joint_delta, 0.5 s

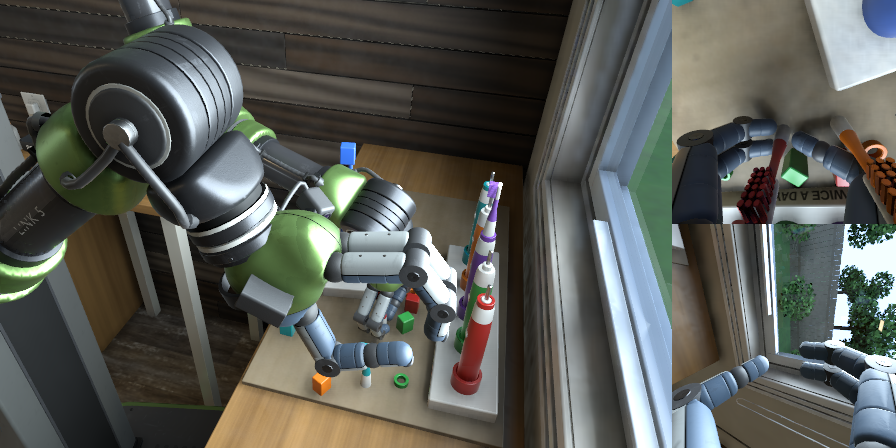R joints 10 -11 141 -1 -105 -3, 501 -299 341, 89 -15 -43, 43 -3 90, 29, tips 0 -24 129, 12 23 131, -12 23 131. L joints -31 14 68 -32 -83 -86, 496 15 14, -7 -12 -99, 52 84 -14, 14, tips 0 16 129, 12 -15 131, -12 -15 130. Torso joints 763. Base. Camera 446 -545 623, -4 80 -60, 100 5 1

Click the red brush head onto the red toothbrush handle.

R500500500500500500501t500500500i500500500m500500500 L500500500500500500486t500494500i500506500m500509500 B500500500
